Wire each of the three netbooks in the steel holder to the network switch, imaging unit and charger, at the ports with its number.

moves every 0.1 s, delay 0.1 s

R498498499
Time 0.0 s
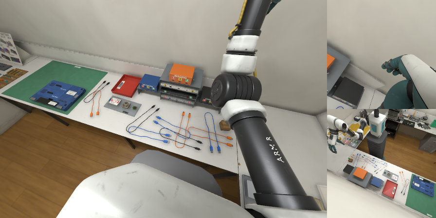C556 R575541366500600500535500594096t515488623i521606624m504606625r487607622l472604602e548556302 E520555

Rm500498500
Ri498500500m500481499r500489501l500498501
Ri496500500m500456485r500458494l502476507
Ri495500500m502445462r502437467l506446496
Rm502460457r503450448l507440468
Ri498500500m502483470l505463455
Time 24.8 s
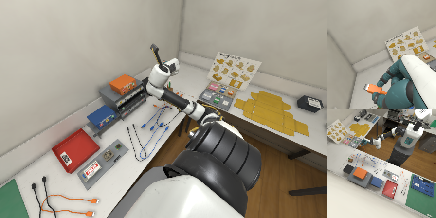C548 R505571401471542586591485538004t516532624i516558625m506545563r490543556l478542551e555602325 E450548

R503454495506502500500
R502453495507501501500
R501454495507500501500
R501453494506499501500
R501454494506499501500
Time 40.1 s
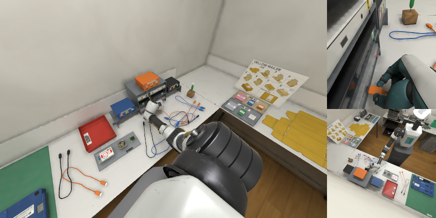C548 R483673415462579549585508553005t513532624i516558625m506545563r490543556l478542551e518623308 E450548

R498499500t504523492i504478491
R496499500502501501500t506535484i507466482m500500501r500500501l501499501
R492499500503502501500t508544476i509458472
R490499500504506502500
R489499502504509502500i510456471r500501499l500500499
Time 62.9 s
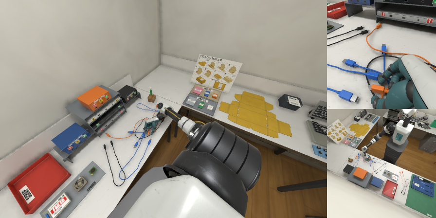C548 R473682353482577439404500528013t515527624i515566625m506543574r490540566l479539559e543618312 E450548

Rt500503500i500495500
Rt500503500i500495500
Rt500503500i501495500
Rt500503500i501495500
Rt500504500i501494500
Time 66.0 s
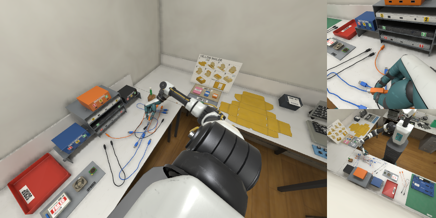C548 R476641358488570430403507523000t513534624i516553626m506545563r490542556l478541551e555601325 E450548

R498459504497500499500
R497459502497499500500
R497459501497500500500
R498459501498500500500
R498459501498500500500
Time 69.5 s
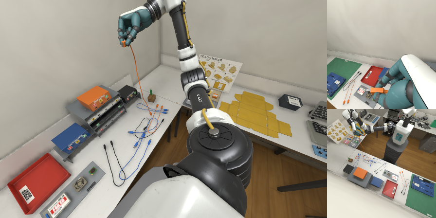C548 R466532357476557421404501529000t513534624i516553626m506545563r490542556l478541551e531567347 E450548

hold
hold
hold
hold
hold
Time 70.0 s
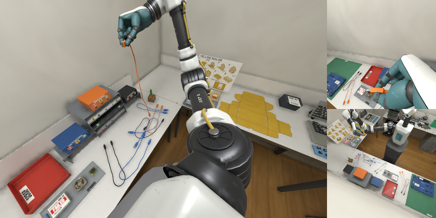C548 R466532357476557421404501529000t513534624i516553626m506545563r490542556l478541551e532567347 E450548

hold
hold
hold
hold
hold
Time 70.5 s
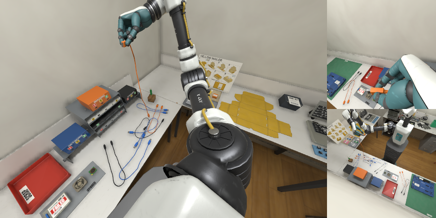C548 R466532357476557421404501529000t513534624i516553626m506545563r490542556l478541551e532567347 E450548

hold
hold
B500501500
B499508503
B498520507
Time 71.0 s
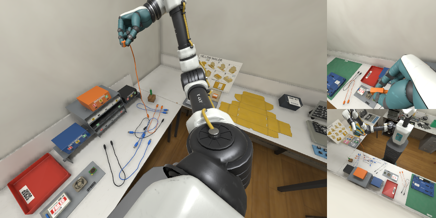C548 R466532357476557421404501529000t513534624i516553626m506545563r490542556l478541551e531567347 E450548

B496534511
B494545514
B493554517
B492559519
B492559519
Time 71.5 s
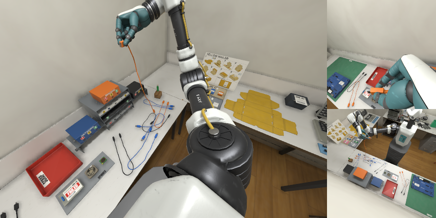C549 R464531355476557421404501529000t513534624i516553626m506545563r490542556l478541551e530567346 E450548

B492556519
B494550517
R503499502499500500500 B495541514
B496530509
B498516505
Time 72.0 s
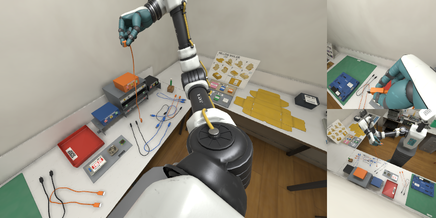C548 R466531358476557421404501529000t513534624i516553626m506545563r490542556l478541551e533567349 E450548

B499508503
B500513505
B500528509
B500543513
R488495485 B499554517
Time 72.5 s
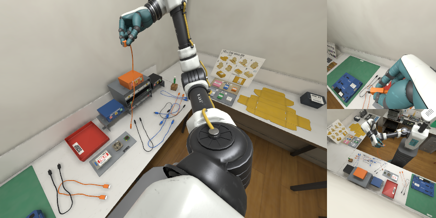C549 R465532356476555420404501530000t513534624i516553626m506545563r490542556l478541551e525567342 E450548

B498560519
B498562520
B499559519
B499553517
B499542514
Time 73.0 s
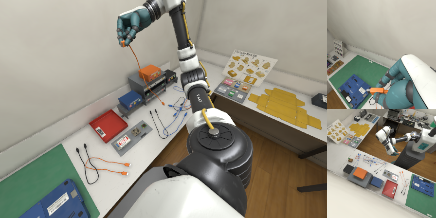C548 R466531357477557421404501529000t513534624i516553626m506545563r490542556l478541551e533567349 E450548

B499529510
B500515505
hold
hold
hold
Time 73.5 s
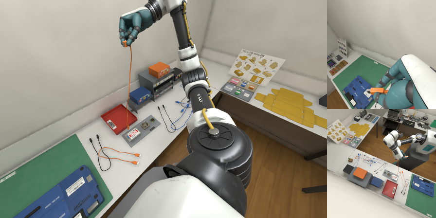C548 R467532358477557421404501529000t513534624i516553626m506545563r490542556l478541551e534567349 E450548

hold
hold
hold
hold
hold
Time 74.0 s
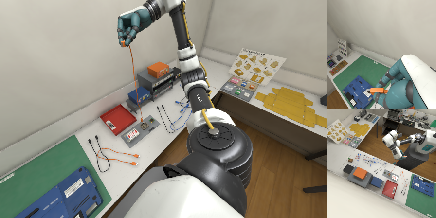C548 R465532357476557421404501529000t513534624i516553626m506545563r490542556l478541551e531567347 E450548

hold
hold
hold
hold
hold
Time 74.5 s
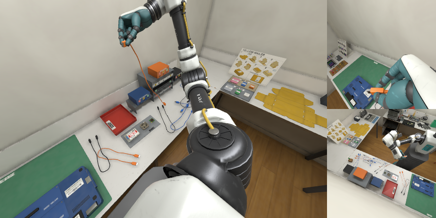C548 R466532357476556421404501529000t513534624i516553626m506545563r490542556l478541551e531567347 E450548

hold
R500498498
hold
hold
hold
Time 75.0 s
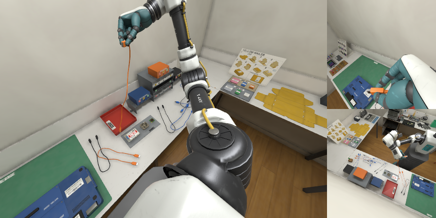C548 R466532357476556421404501529000t513534624i516553626m506545563r490542556l478541551e532567347 E450548

hold
hold
hold
hold
hold
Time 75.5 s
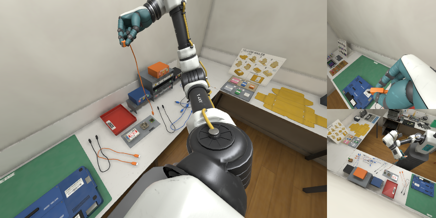C548 R466532357476556421404501529000t513534624i516553626m506545563r490542556l478541551e532567347 E450548

hold
hold
hold
hold
hold
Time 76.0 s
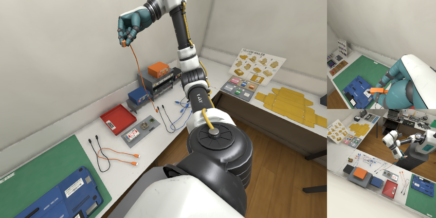C548 R466532357476557421404501529000t513534624i516553626m506545563r490542556l478541551e532567347 E450548

hold
hold
hold
hold
hold
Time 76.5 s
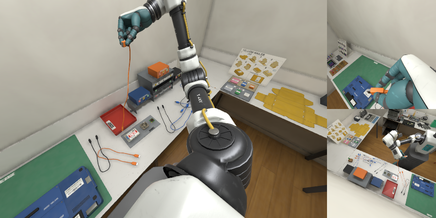C548 R466532357476556421404501529000t513534624i516553626m506545563r490542556l478541551e532567347 E450548

hold
hold
hold
hold
hold
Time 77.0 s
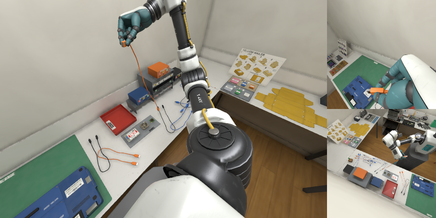C548 R466532357476556421404501529000t513534624i516553626m506545563r490542556l478541551e532567347 E450548

hold
hold
hold
hold
hold
